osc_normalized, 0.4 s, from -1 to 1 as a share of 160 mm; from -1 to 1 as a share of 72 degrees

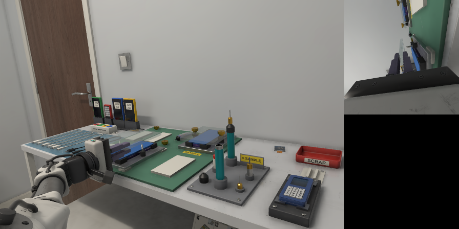R 861 -78 924, 99 -16 0, 0 1 -100, 10. Base. Camera 310 -552 1169, 86 47 -21, 47 -88 -8

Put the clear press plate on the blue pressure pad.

[0.001, 0.001, -0.044, 0.000, 0.000, 0.000, 1.00, 0.000, 0.000, 0.000]
